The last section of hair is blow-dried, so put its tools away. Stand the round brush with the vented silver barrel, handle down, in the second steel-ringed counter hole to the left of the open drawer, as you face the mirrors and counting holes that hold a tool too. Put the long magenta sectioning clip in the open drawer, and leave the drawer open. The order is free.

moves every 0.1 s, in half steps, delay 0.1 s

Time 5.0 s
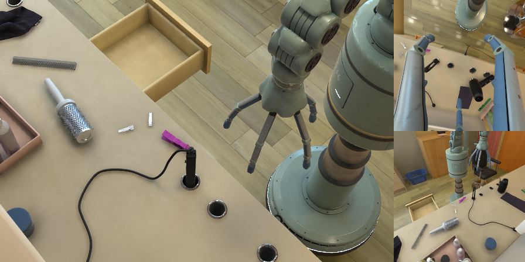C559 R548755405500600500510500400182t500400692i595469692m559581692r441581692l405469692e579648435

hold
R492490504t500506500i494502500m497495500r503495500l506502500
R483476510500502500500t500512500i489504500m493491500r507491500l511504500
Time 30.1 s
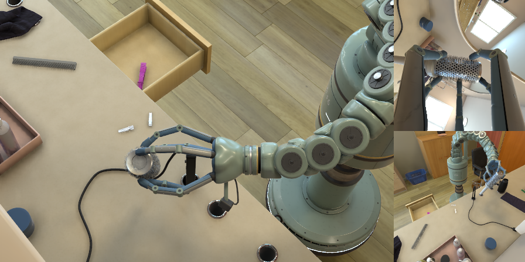C559 R483745382401510507494409542080t500442691i547485691m531543691r485521691l448483691e600713403

R588554499472526510500i476511495r517483492l519508497
R583554505472526510500i476511495r517483492l519508497
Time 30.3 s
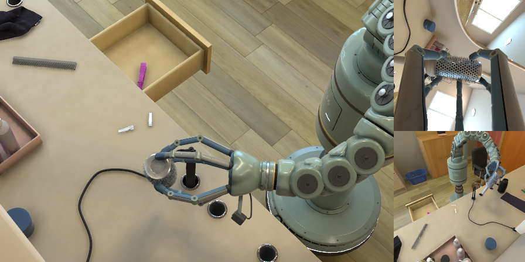C559 R492750381401507515501414551080t500442691i547485691m531543691r485521691l448483691e604716397

R581560516474526509500i476511495m486480496r517483492l519508497e532544464
R580562525474526509500i476512495m486479496r517483492l519508497e530544467
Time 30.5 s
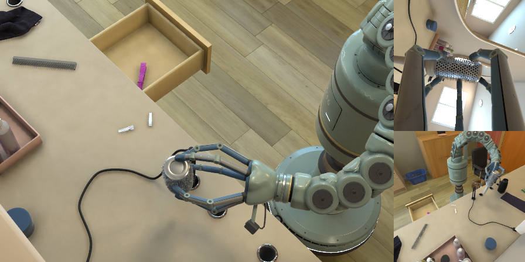C559 R501756382403506523509420559080t500442691i547485691m531543691r485521691l448483691e608721394

R580562532480520508500i476512495m486479496r517483492l519508497e541540479
R575560536485514504500i476512495m486479496r517483492l519508497e547530484
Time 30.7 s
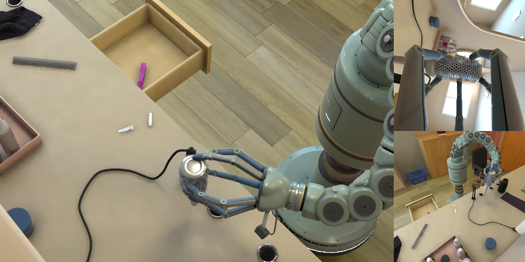C559 R510762385405505531517426565080t500442691i547485691m531543691r485521691l448483691e612725390

R561550534i476512495m486479496r517483492l519508497
R543538526i476512495m486479496r517483492l519508497
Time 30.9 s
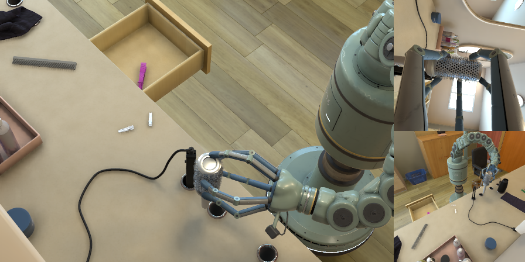C559 R518768389406504535522430568080t500442691i547485691m531543691r485521691l448483691e617729389

R520522516i476512495m486479496r517483492l519508497
R509510504498502499500i476512495m486479496r517483492l519508497
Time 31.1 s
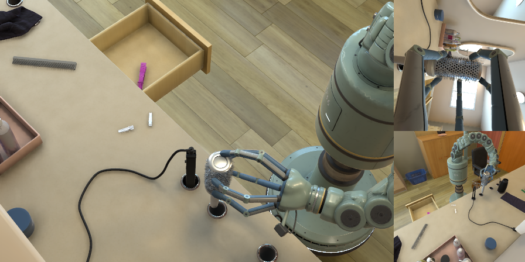C559 R522772392407504536523430568080t500442691i547485691m531543691r485521691l448483691e621731389

Ri476512495m486479496r517483492l519508497
Ri476512495m486479496r517483492l519508497
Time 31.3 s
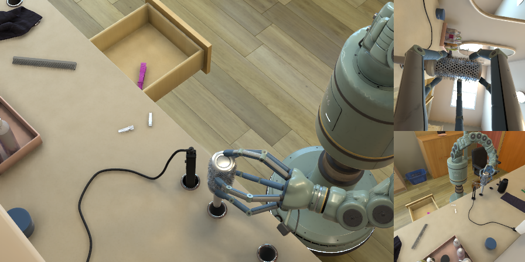C559 R523773392407505536523431568080t500442691i547485691m531543691r485521691l448483691e622731389

Ri476512495m486479496r517483492l519508497
R500506500t500516498i476512495m486479496r517483492l519508497
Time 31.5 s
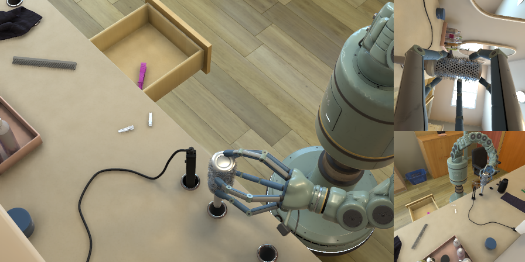C559 R523773392407505536523431568080t500442691i547485691m531543691r485521691l448483691e622731389

R502518501i476512495m486479496r517484492l519508497
R502532501503500499500i476512495m486479496r517484492l519508497
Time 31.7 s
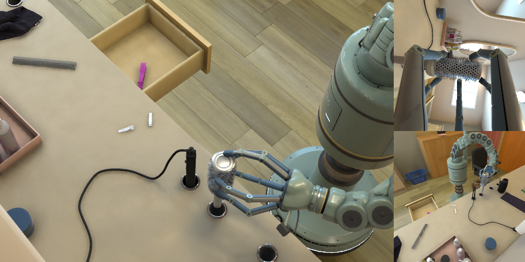C559 R524774393407505536523431568080t500442691i547485691m531543691r485521691l448483691e622731389

R502538501i476512495m486479496r518484492l519508497
R502540501i476512495m486479496r518484492l519508497
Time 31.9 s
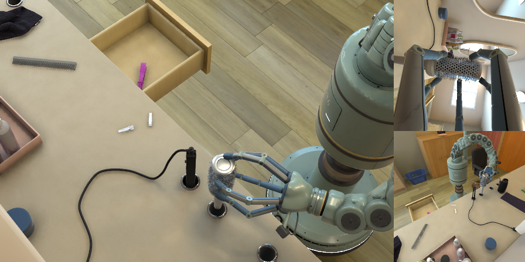C559 R524778393407505537523430567080t500442691i547485691m531543691r485521691l448483691e621734388

R500542500i476512495m486479496r518484492l518508497
R499546502i476512495m486479496r518484492l518508497
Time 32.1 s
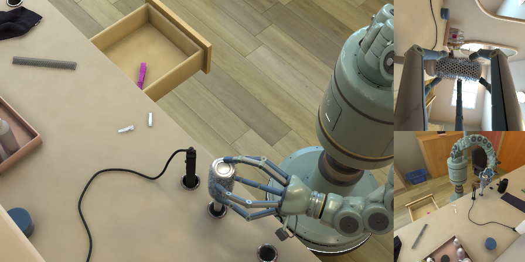C559 R524782393407505536523430568080t500442691i547485691m531543691r485521691l448483691e620737387

R499554502i476512495m486479496r518484492l518508497
R502562501i476512495m486479496r518484492l518508497
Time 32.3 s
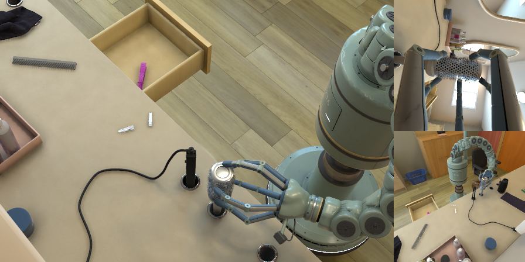C559 R524787393407505536523430567080t500442691i547485691m531543691r485521691l448483691e618741387

R500572500i476512495m486479496r518484492l518508498
R498566499i476512495m486479496r518484492l518508498
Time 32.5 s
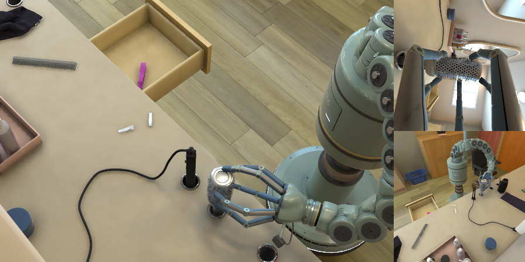C559 R524794393407505537523430567080t500442691i547485691m531543691r485521691l448483691e616746386

R499556502i476512495m486479496r518484492l518508498
R500542500i476512495m486478496r518484492l518508498
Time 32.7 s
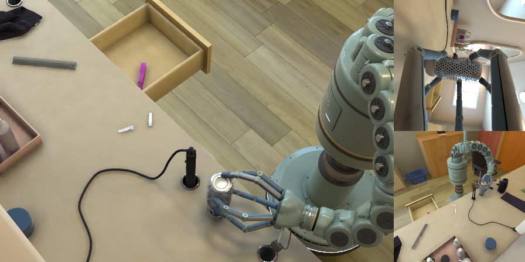C559 R524801393407505537523430567080t500442691i547485691m531543691r485521691l448483691e613752386

R501532498i476512495m486478496r518484492l518508498
R500522500i476512495m486478496r518484492l518508498
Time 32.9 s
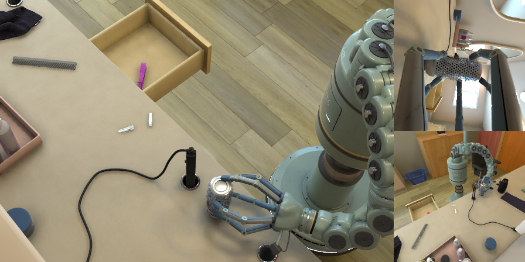C559 R524805393407505537523430567080t500442691i547485691m531543691r485521691l448483691e611757386

Ri476512495m486478496r518484492l518508498
Ri476512495m486478496r518484492l518508498
